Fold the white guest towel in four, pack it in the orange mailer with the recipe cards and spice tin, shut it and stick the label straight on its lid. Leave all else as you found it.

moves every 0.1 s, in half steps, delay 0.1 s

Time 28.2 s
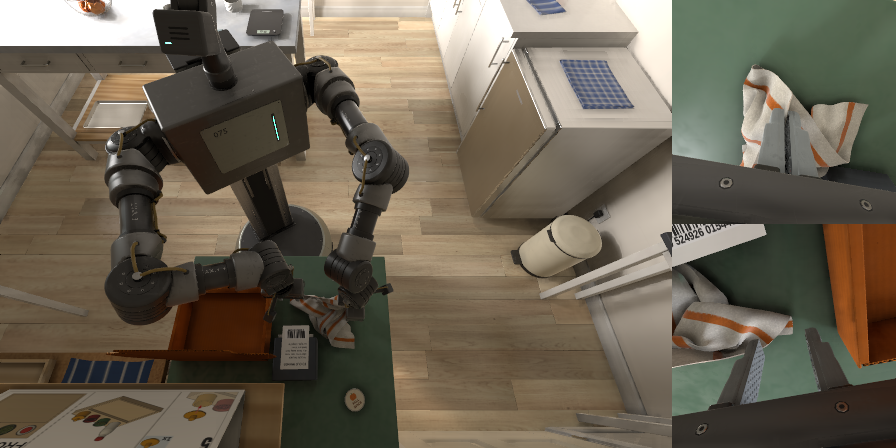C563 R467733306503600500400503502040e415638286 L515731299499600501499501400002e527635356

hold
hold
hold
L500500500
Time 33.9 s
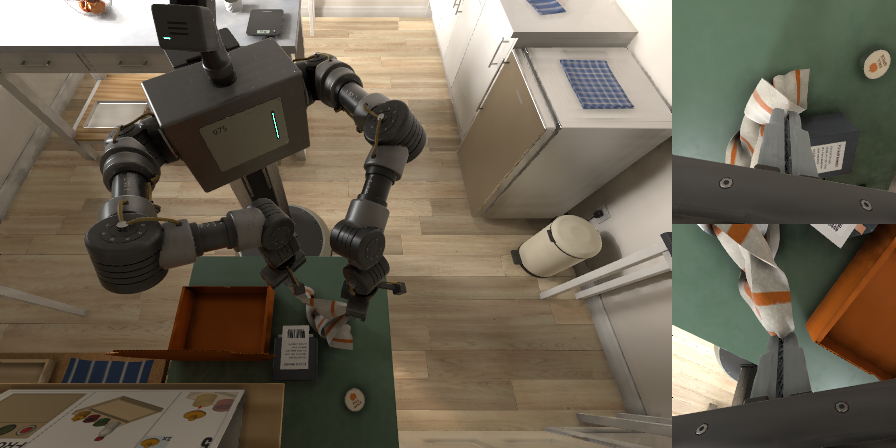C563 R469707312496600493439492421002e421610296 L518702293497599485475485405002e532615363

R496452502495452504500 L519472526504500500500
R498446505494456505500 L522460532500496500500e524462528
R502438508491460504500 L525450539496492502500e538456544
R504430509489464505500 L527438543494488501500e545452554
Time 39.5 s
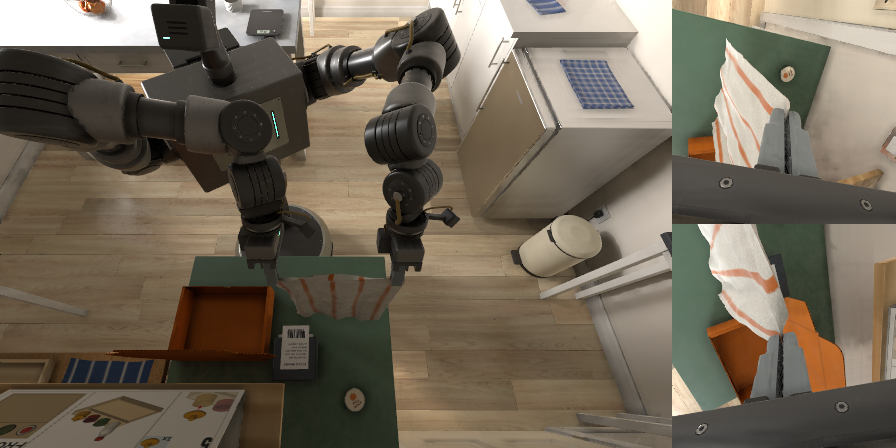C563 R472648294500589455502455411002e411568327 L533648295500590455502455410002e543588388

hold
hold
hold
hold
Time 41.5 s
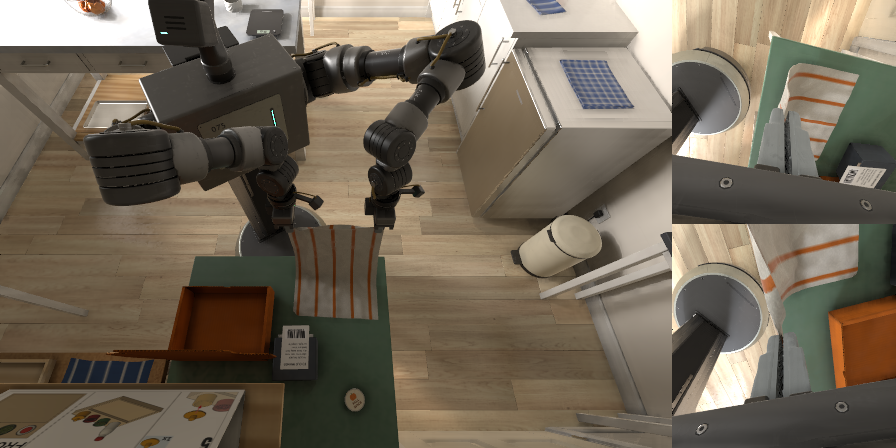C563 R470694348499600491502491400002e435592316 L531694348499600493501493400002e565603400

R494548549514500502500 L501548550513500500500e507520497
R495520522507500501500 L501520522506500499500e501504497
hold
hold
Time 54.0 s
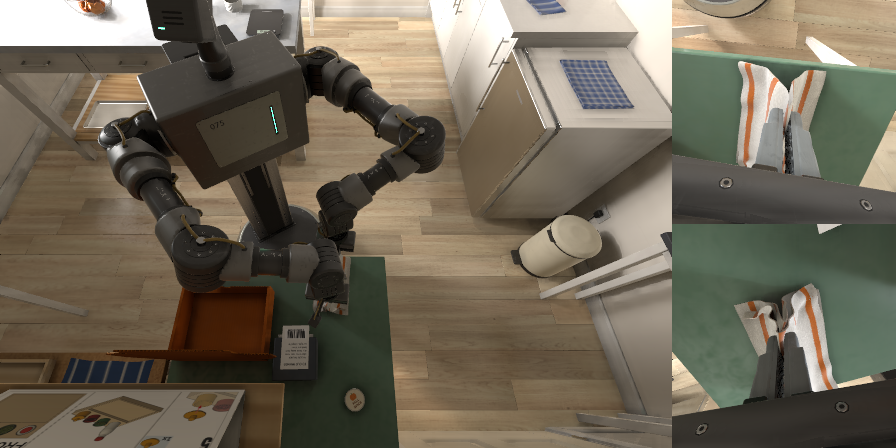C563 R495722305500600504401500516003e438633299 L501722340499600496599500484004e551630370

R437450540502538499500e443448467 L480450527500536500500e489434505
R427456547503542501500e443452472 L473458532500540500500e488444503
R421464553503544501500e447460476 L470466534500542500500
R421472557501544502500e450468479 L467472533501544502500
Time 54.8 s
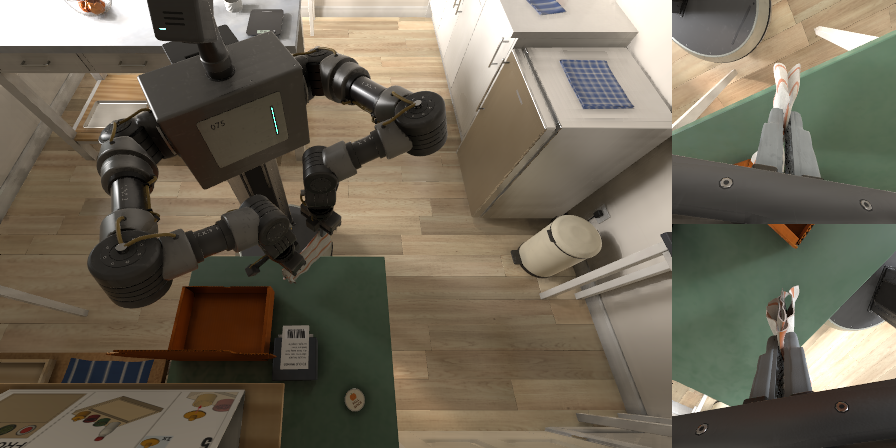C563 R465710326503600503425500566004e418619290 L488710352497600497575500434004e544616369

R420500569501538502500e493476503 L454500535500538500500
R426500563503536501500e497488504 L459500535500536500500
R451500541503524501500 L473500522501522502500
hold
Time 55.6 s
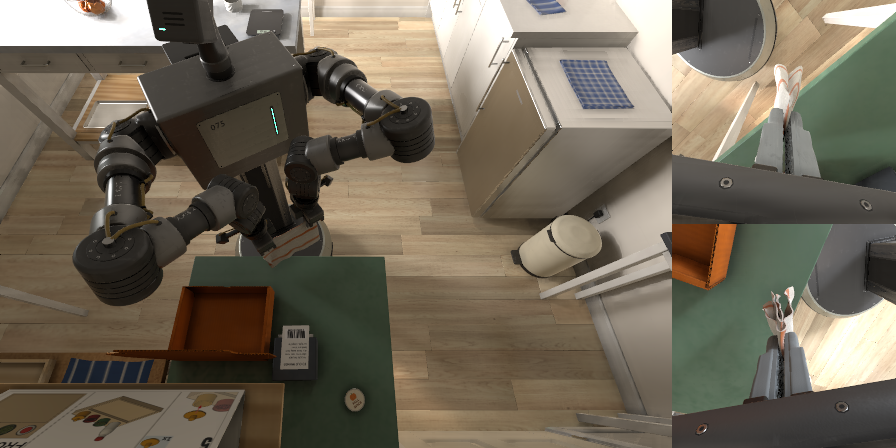C563 R451710338503600503443499582004e417616290 L480710359496600498557501418004e538616365

hold
hold
hold
hold
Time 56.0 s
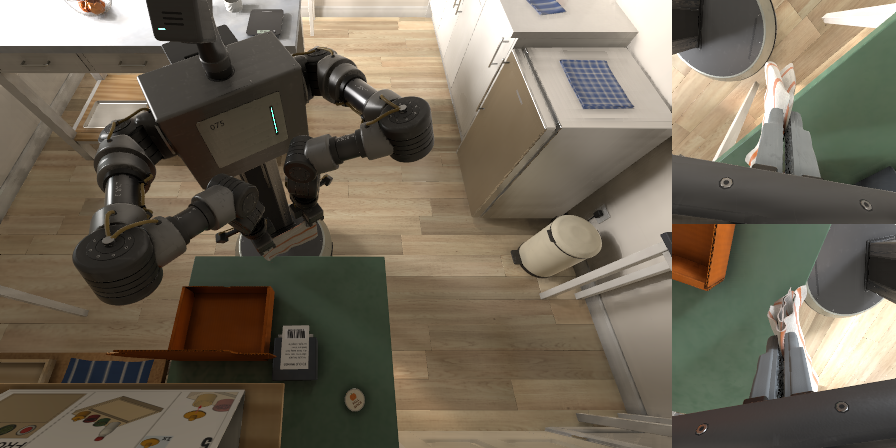C563 R451710338503600503443499582004e417616291 L480710359496600498557501418004e538616364

hold
hold
hold
hold
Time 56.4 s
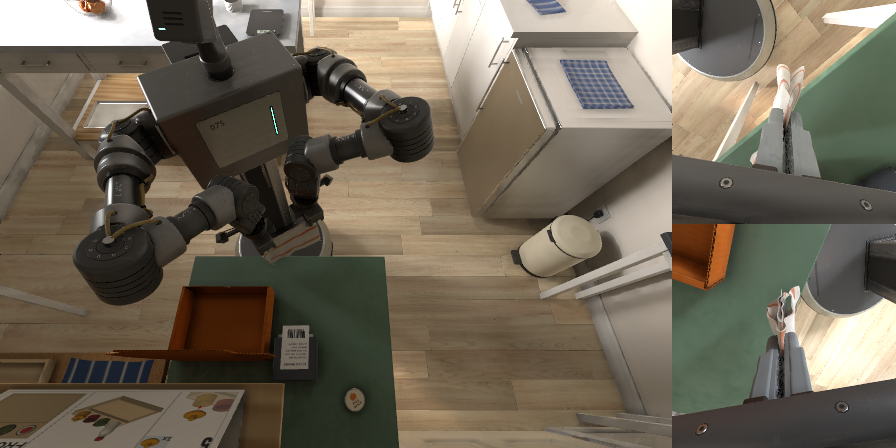C563 R451710338503600503443499582004e417616291 L480710359496600498557501418004e538616364

hold
hold
hold
B500500499
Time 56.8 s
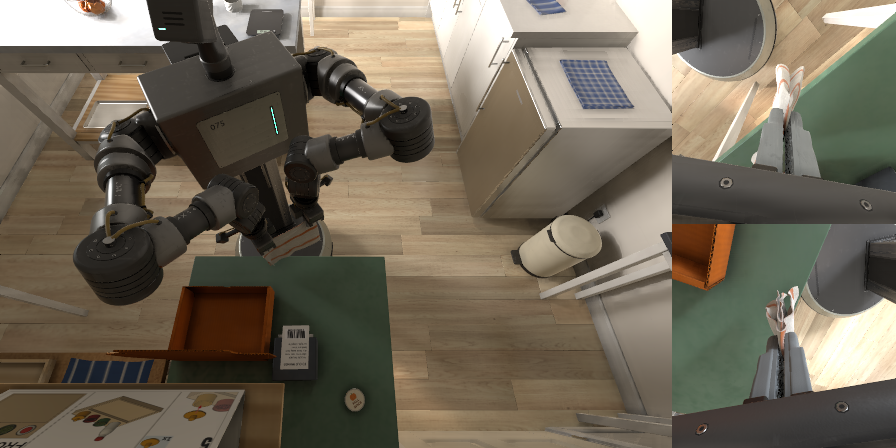C563 R451710338503600503443499582004e417616291 L480710359496600498557501418004e538616365

B501500493
B503500481
R497500499 L499500498 B505500466
B507500453
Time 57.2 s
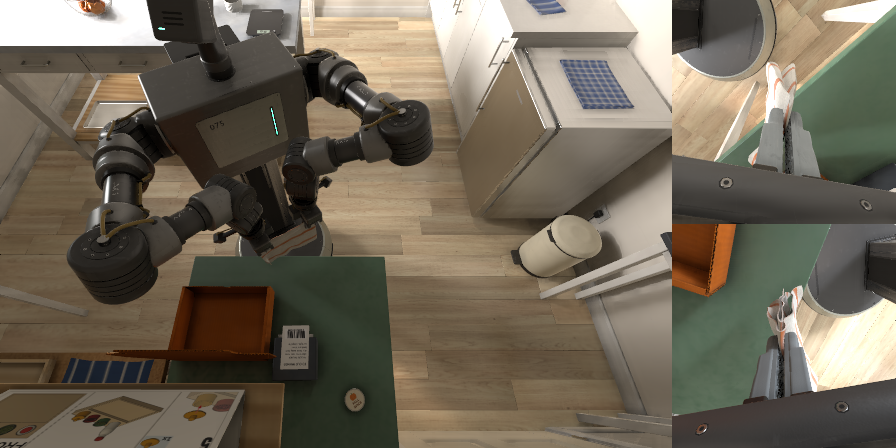C563 R448710337503600503446499584004e415616290 L479710357496600498555501416004e537616362

B508500442
L497500499 B510499432
R497500499 B511499425
B512499422
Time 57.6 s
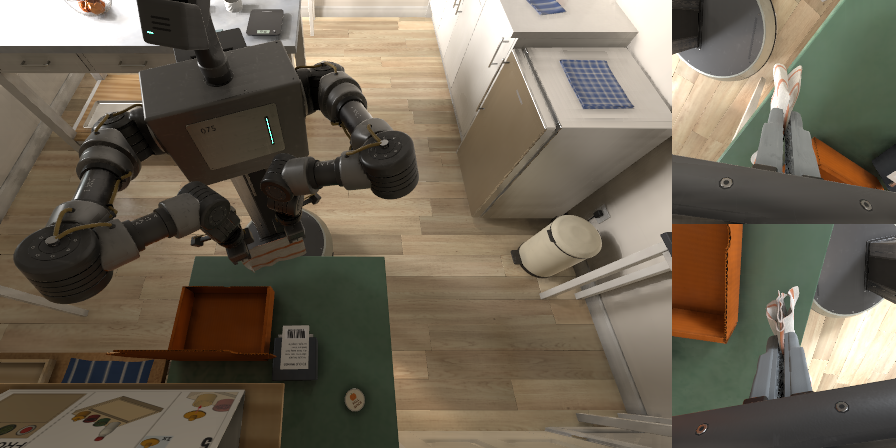C563 R435710331504600503461499592004e395616291 L468710345495600499539501408004e528616342

L497500499 B512499421
B511499423
B510499426
B509499434
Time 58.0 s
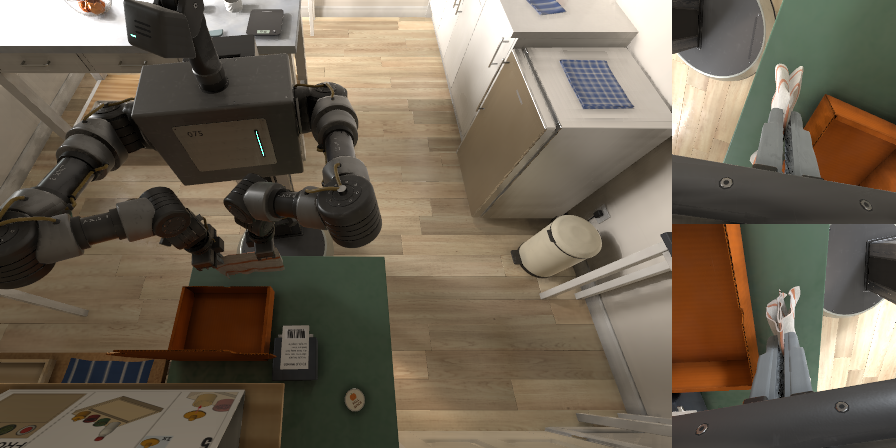C563 R416710327504600502483499598004e368616296 L451710333495600500518501402004e509616317

B509499444
L503498501 B507500455
B505500469
R504500500 L504500500 B502500482
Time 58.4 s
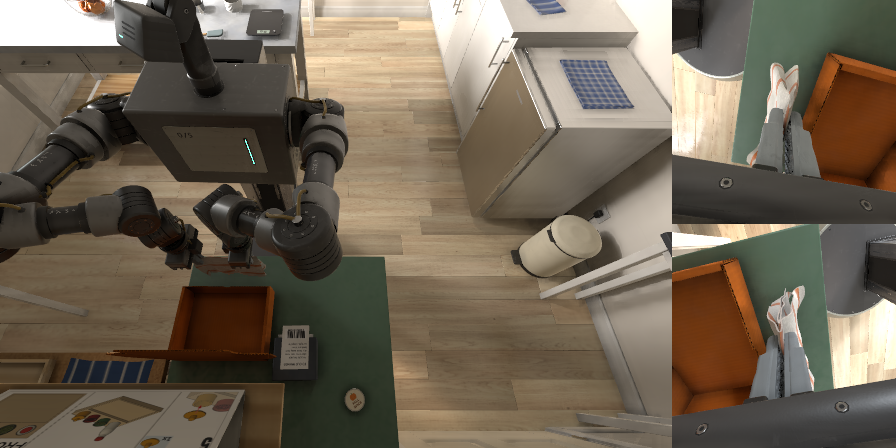C563 R402710327505600501499499600004e348616306 L438710327496600501502501400004e489616300

hold
L504500503
R503498501
hold
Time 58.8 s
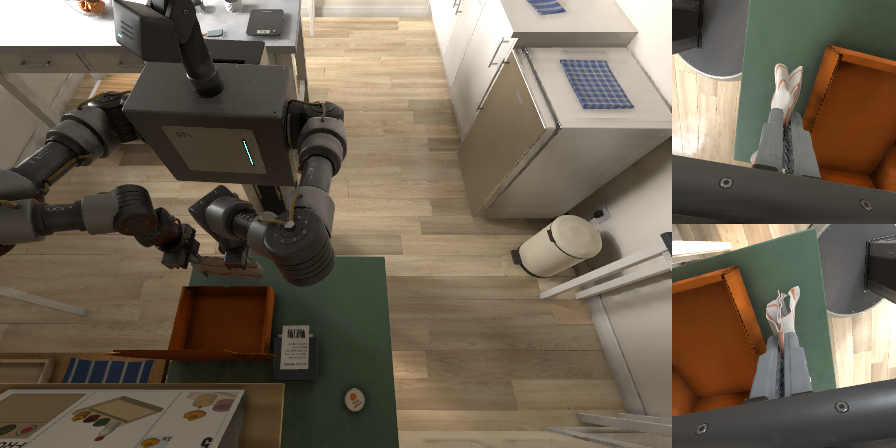C563 R402710327504600501500499600004e347616307 L437710327495600501501501400004e488616299

hold
hold
hold
hold
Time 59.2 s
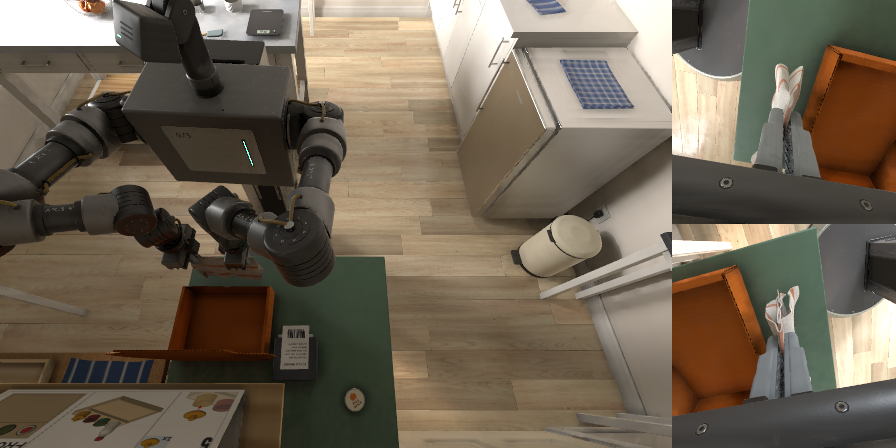C563 R401710327504600501500499600004e347616307 L437710327495600501501501400004e488616299

hold
hold
hold
hold
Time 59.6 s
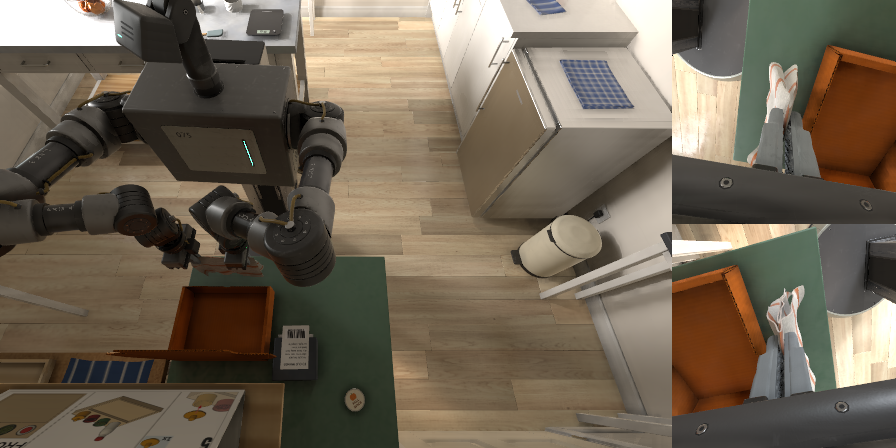C563 R402710327504600501500499600004e347616307 L437710327495600501501501400004e488616299

hold
hold
hold
hold
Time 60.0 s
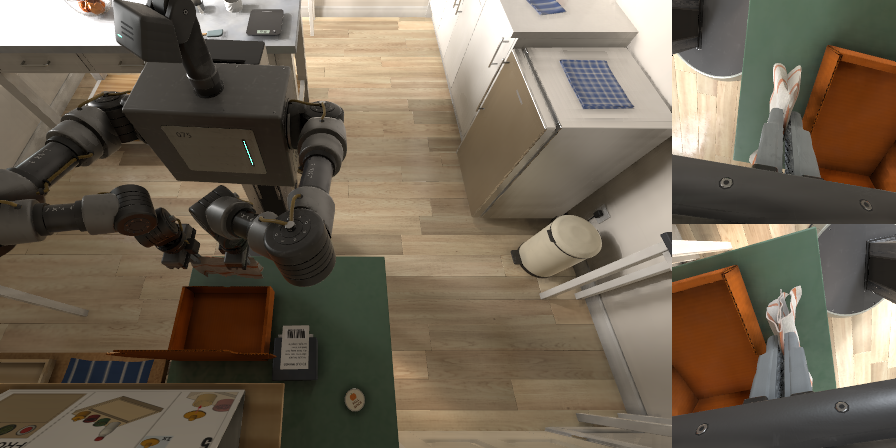C563 R402710327504600501500499600004e347616307 L437710327495600501501501400004e488616299

R502528466496500500500 L502528466496500500500
R505556431491500500500 L503554432491500500500
R505568412489500501500 L505566412489500501500
R503560408485500501500 L504560410487500500500
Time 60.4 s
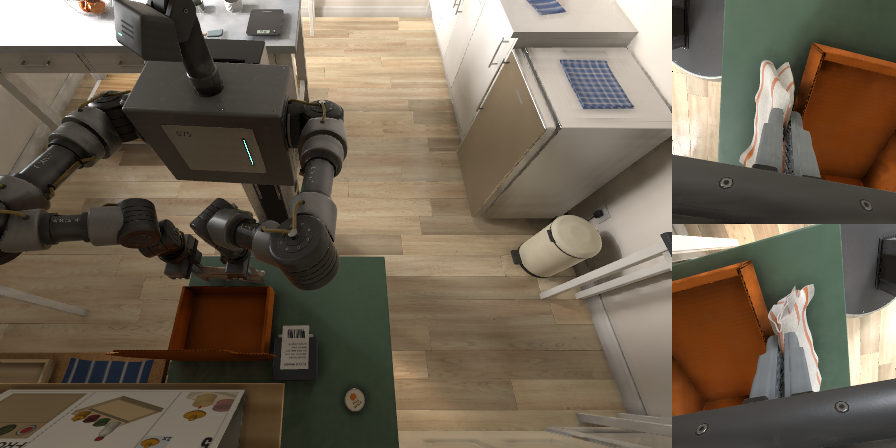C563 R402717319504600498499502600004e346621305 L438717319496600497501497400004e490621298

R502548411480500500500 L503550412482500500500
R502540415478500499500e503528496 L500538416478500499500e502524495
R502536420478500499500 L500534420478500501500e499520498
R501538422478500499500 L501536422480500500500
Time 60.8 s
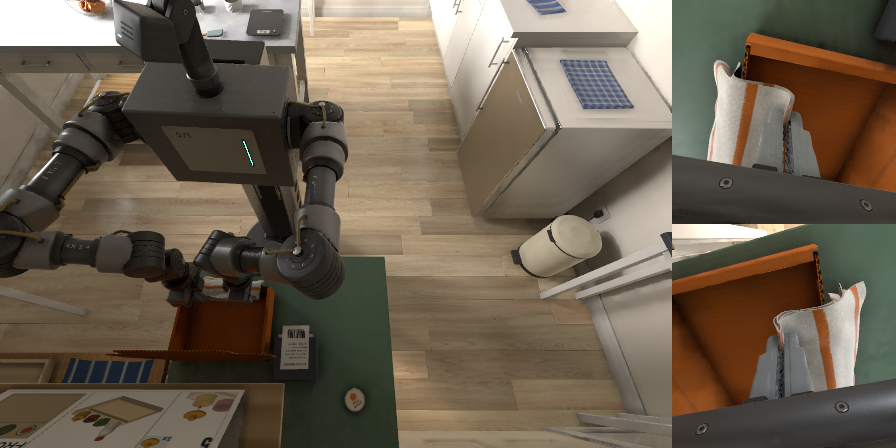C563 R403727301504599486499514599004e347630304 L438727301496599485501485401004e492629296

R499540428480500500500 L502540428480500500500
R500540434482500500500 L501542436482500500500
R501540442484500499500 L500542443485500501500
R501540446486500498500 L500540447485500501500
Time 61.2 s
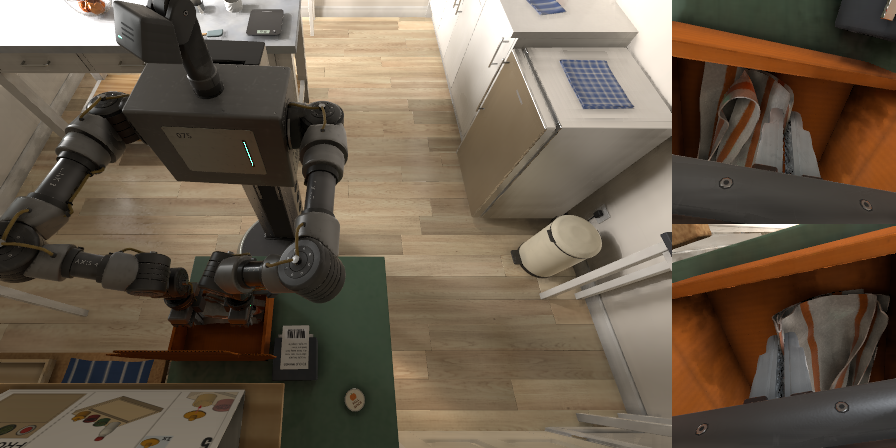C563 R403736285504596473499527596004e347639303 L439737286496596473501473404004e492637296

R501540451487500500500 L500538449487500500500
R500536453487500500510 L498536454487500501509
R501524464485500501500e505518497 L501524464486500502500
R502510475484500499520e504508500 L501510478485500501521
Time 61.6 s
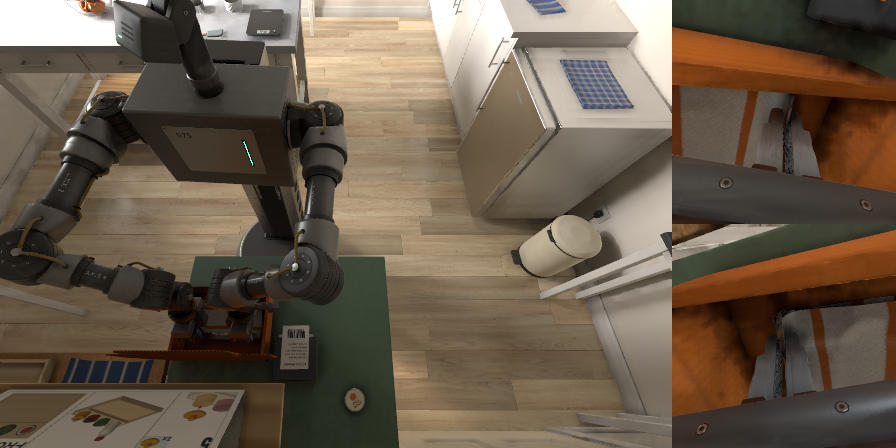C563 R403744276504593464499536593014e348645303 L439744277496593464501464407007e492644296

R503502483484500499500 L499500483482500500500
R500502487484500499500 L499502487485500501500
R500502491488500499500 L500502491491500500500
R499502494
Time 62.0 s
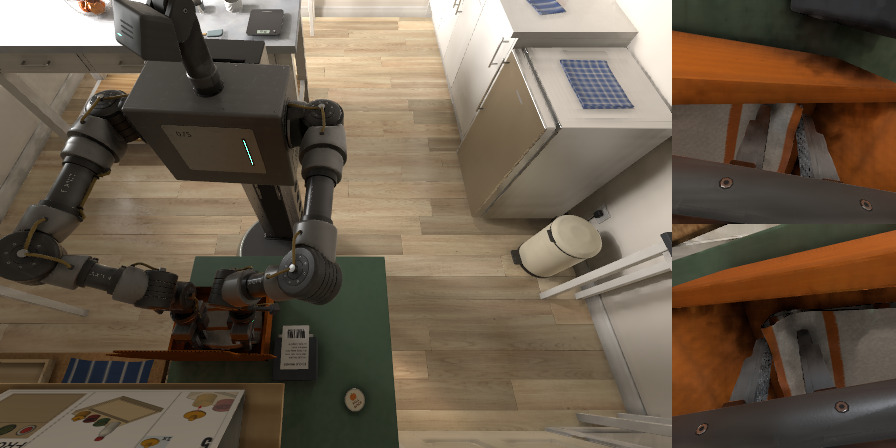C563 R403744273505589455499545589026e348646303 L439744274496589455501455411025e490645296

hold
R499502498
R498496501503500501500 L500494500
R500460509509500500500 L500460509509500500500e504460500
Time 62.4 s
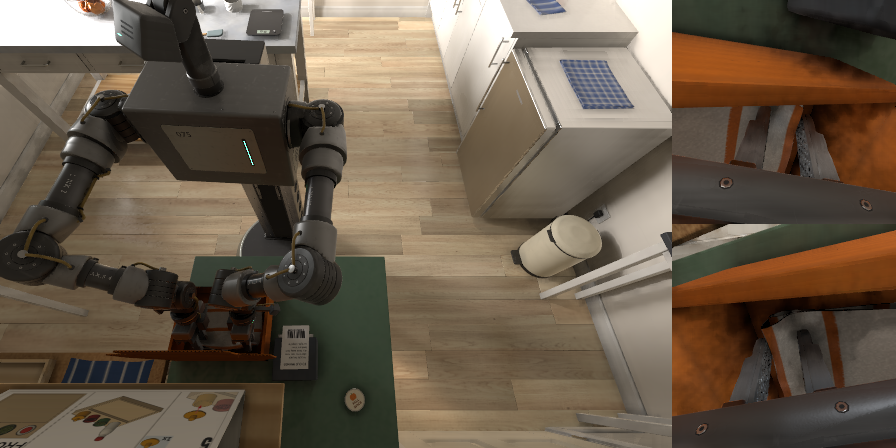C563 R403744273505589455499545589026e348646303 L439744274496589455501455411025e490645296

R500422520518500500500 L504420518518500500500e518426500
R501406539524500500500 L514402531522500501500e535414504
R499414560529500500500 L531408543527500501500e550422507
R502430579529500502500 L551422551527498501500
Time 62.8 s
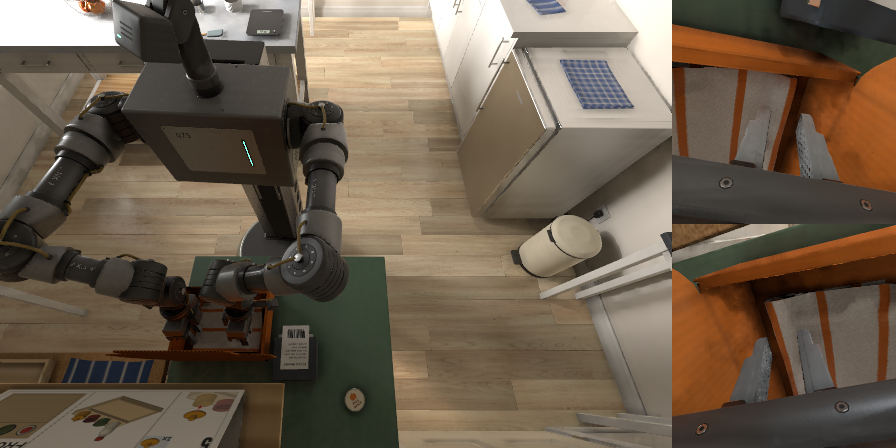C563 R403727280505595469499531595026e346632304 L441727279496595468501468405025e496629296

R505446586529500502500 L565436554526496499509
R516464581528500502500 L579452551524494500500
R525478568523500502503 L593468547520490500521
R538492553517500503500e542486496 L601484541515484499500
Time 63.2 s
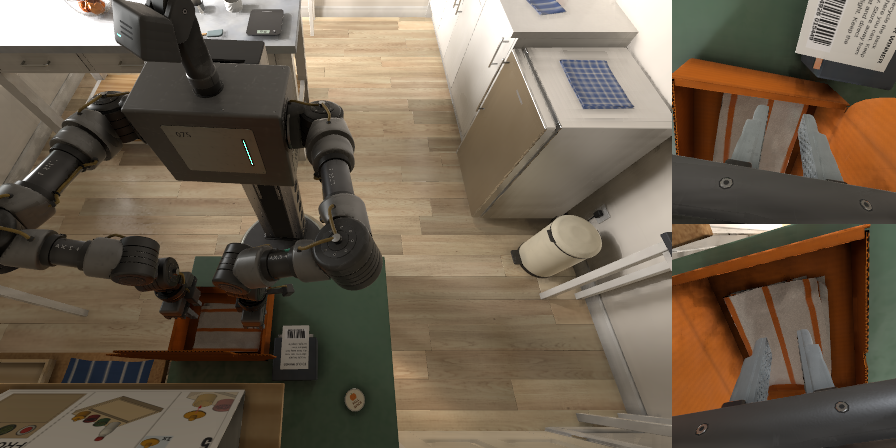C563 R405720295504599485499515599026e346626304 L454717288496598482504482402037e508622299

R545502543511500504505e555496494 L607496536513480500513
R547508540508500503500e559504494 L610500532513480499500
R546508538510500502500 L610500532513480499511
R546508538510500502500 L608500533513478499500e596498550
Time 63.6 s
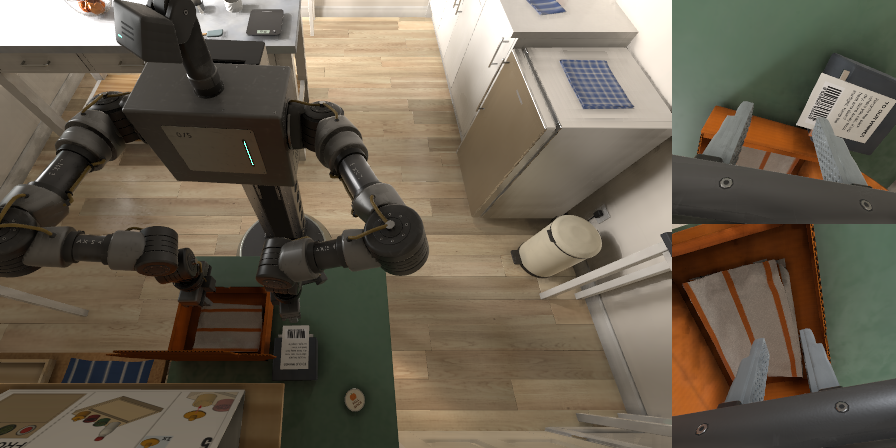C563 R414720304502600492499508600031e356625303 L476716295498599490517490402064e529621305

R546508538508500503503 L607502536513478499512e597500556
R547506540508500503500 L607500534511480499500e593504562
R545506534508500503500 L600498530511480499500e585506564
R528504522 L565500520
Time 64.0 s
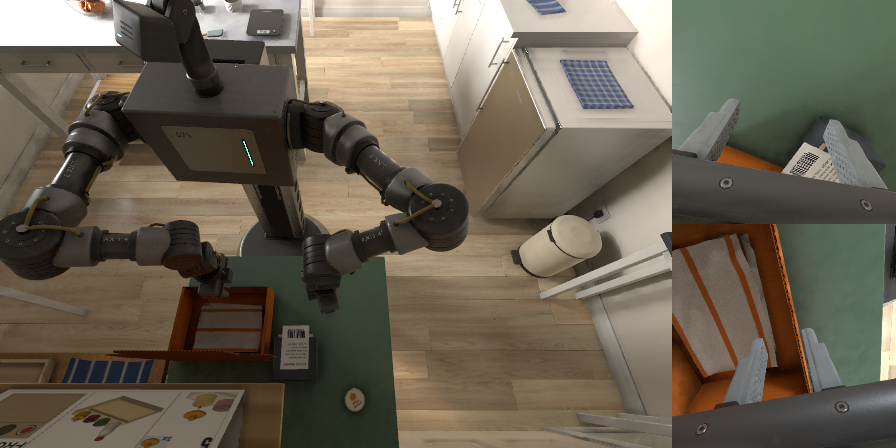C563 R423721311500600498499502600034e367627303 L498716302499600498532498405080e549621317

R511502510 L526500508
hold
hold
R497500499
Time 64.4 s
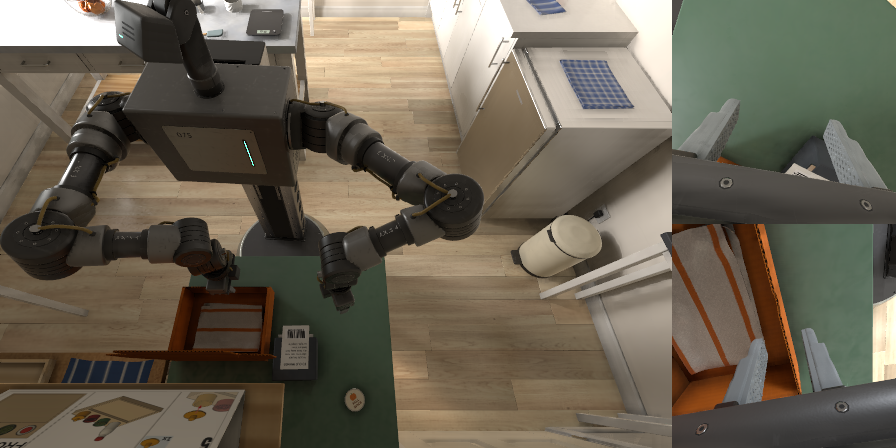C563 R426722313500600500499500600034e372628303 L503716304500600500535500406080e556622322

hold
hold
L500500500
hold
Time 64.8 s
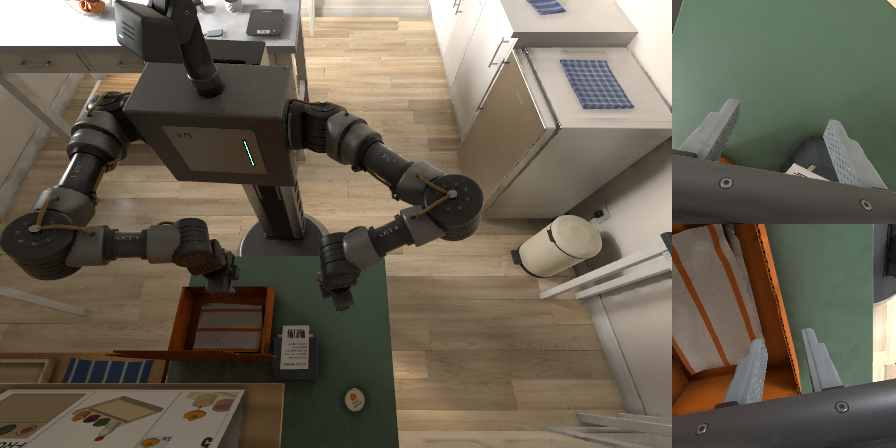C563 R426722313500600500499500600034e372628303 L504716304500600500535500406080e556622322

L500500500
hold
hold
R500528500
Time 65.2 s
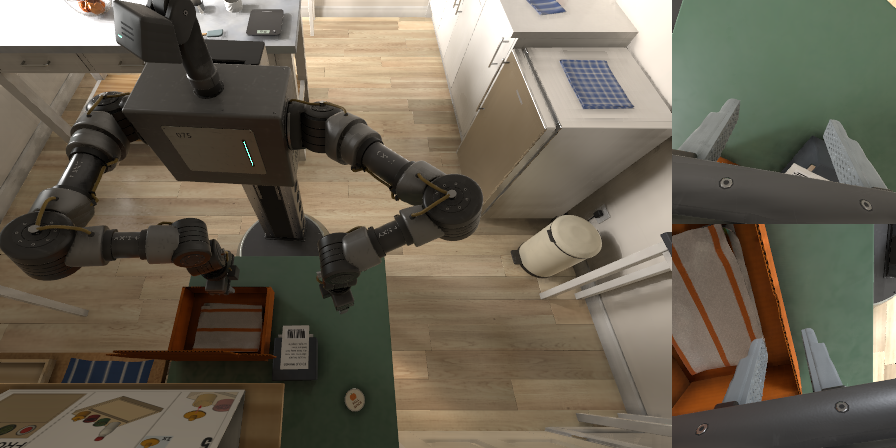C563 R426722313500600500499500600034e372628303 L504716304500600500535500406080e556622322

R499556498500500500497
R499570498
R499560498
R500538500
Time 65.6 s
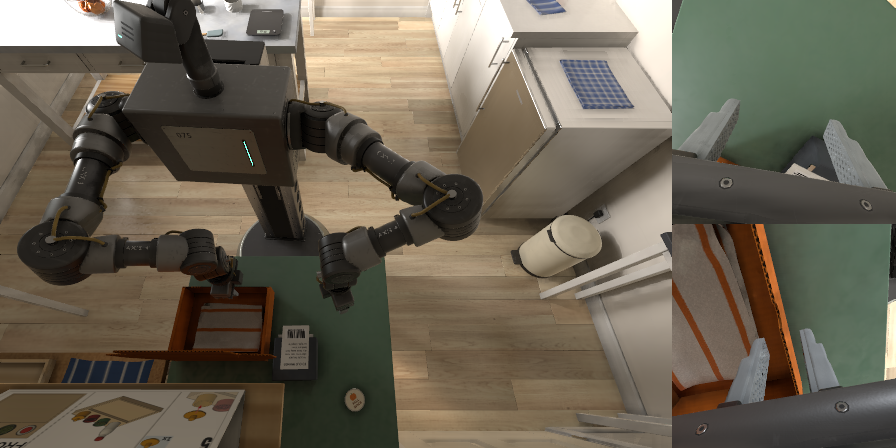C563 R426734313500600500499500600031e373638302 L504716304500600500535500406080e556622322

hold
hold
R498498501500500500469
hold
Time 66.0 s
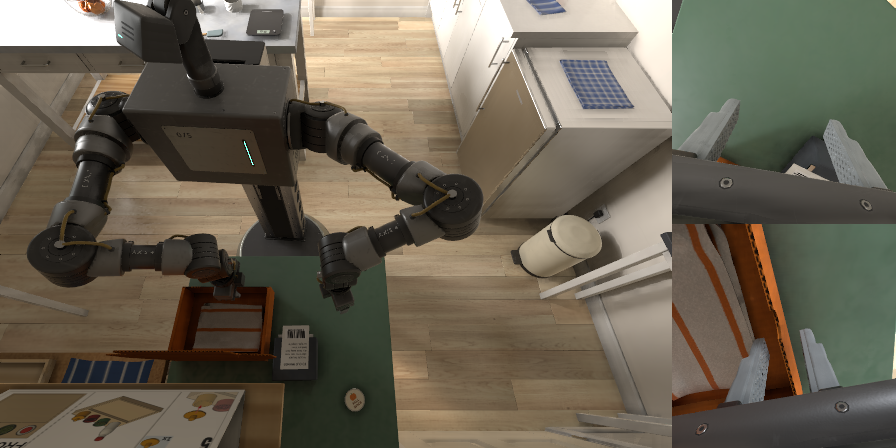C563 R426736313500600500499500600031e373639302 L504716304500600500535500406080e556622322

hold
R500500500
hold
hold
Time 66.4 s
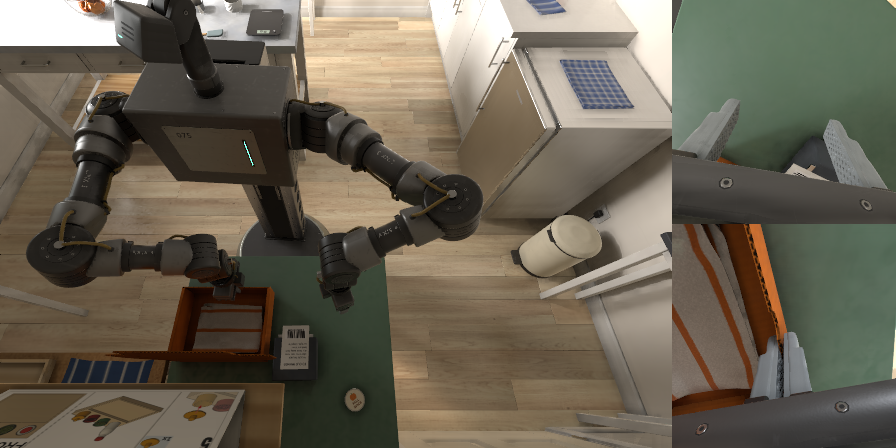C563 R426736313500600500499500600003e373639302 L504716304500600500535500406080e556622322

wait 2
R503500525
R506500550
R509500566
R512500567e533504504
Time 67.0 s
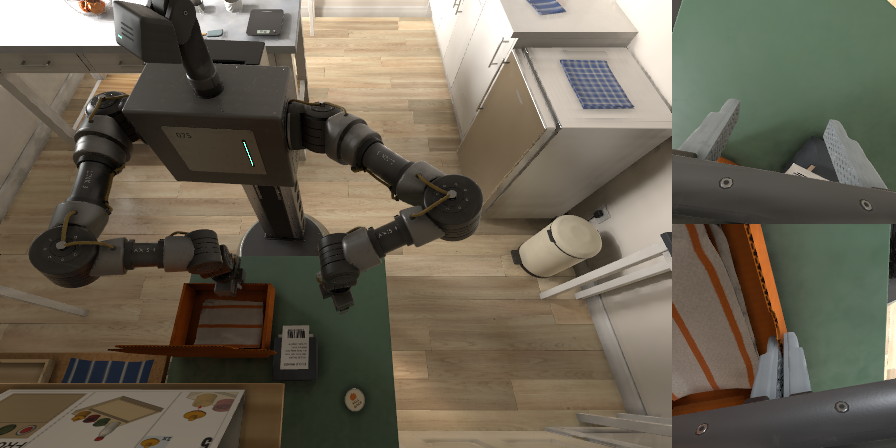C563 R426736317500600500499500600002e374640302 L504716304500600500535500406080e556622322

R515500566e540500505
R518500562
R522500560
R525500557502500499510
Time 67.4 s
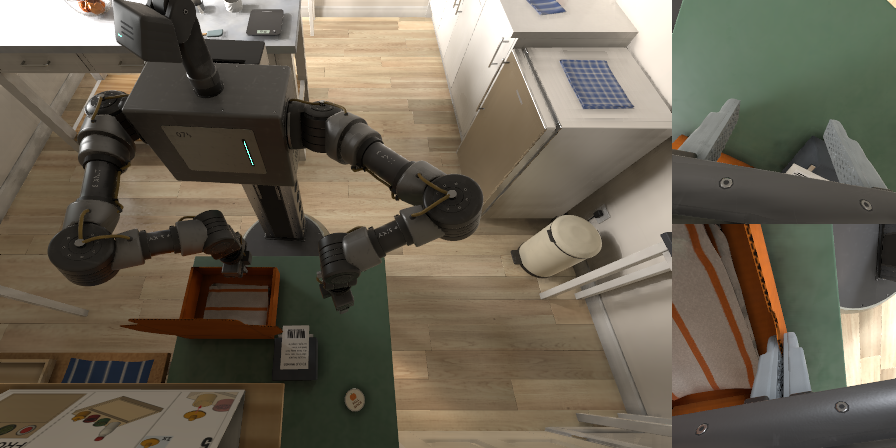C563 R429736331500600500499500600002e382640304 L504716304500600500535500406080e556622322

R520500543502498499505
R514500529500498500528
R506500513
hold
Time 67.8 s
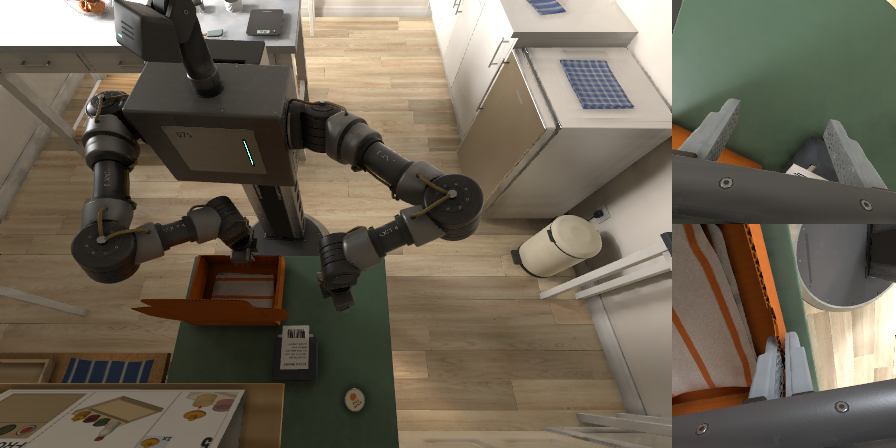C563 R433736340500600500498500600013e391642306 L504716304500600500535500406080e556622322

hold
hold
hold
hold
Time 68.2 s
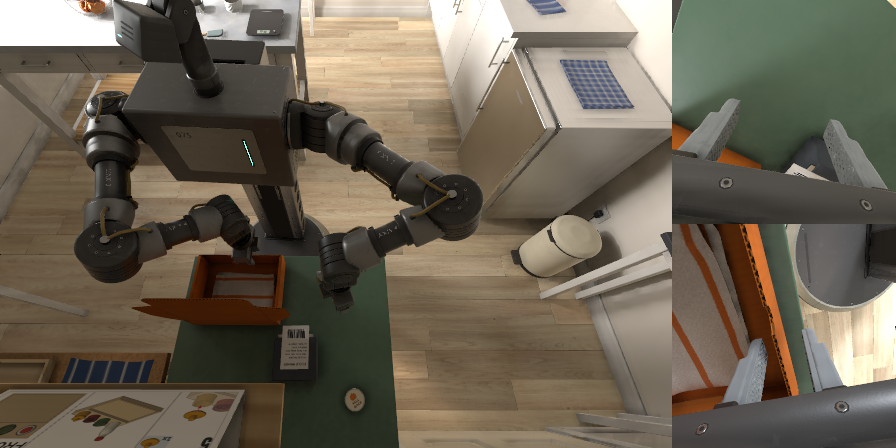C563 R434736340500600500498500600035e391642306 L504716304500600500535500406080e556622322

hold
R497456499 L483508506507490514500
R492418497e489414501 L466516507514482529500
R473412489e466406498 L470520497513478533500
R448430483e438428494 L484518476508478527500
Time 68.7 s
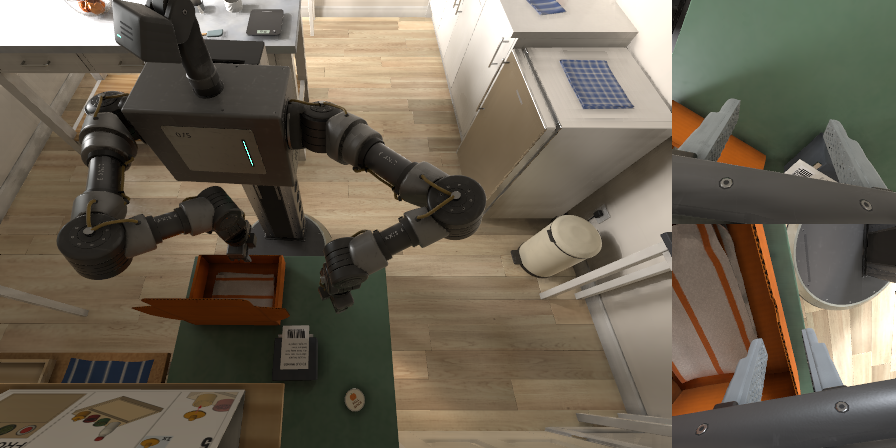C563 R432725339500600500498500600035e390634306 L500718304487599505542510410080e559625324

R421450473e409448490 L503518446501478517500
R406464465e399438497 L515516420494478507500
R398470462e388444502 L526516406491480500500
R398470462e377456507 L534516402490480498500
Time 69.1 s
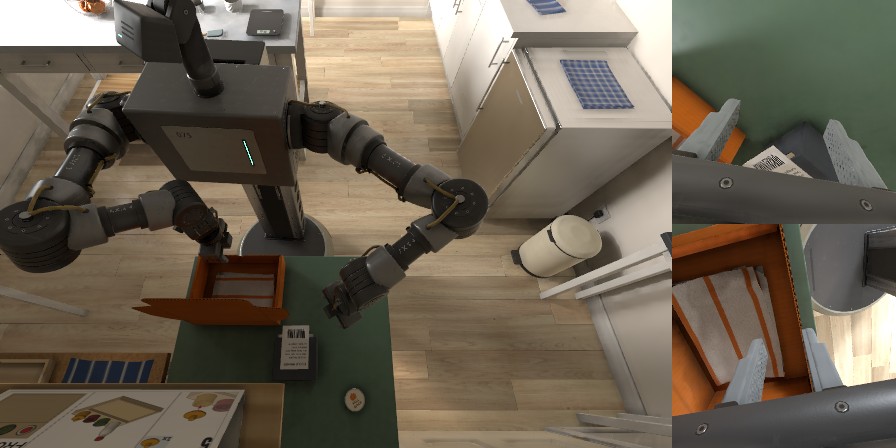C563 R414715332500600499498501600035e367617305 L502722290477597501556514418080e561630326

R400470465 L536516402490480498500
R400470465 L537516401489478496500
R401470463 L535516400489478496500
R401472463 L535516400489478496500
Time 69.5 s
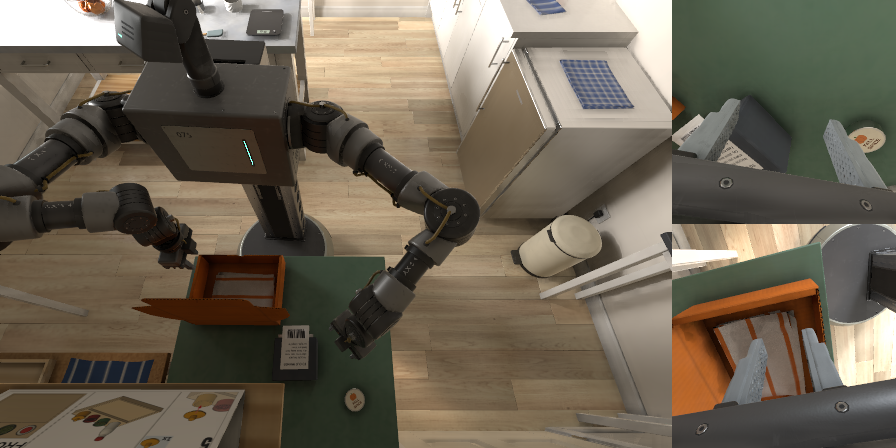C563 R393709325500600500498500600035e341612309 L509725270479597492567509426080e557633321

R398470462 L537516399489480496500e462510467
R406472465 L536516402489480496500
R439482478 L535514400489480496500
L534514409489480496500
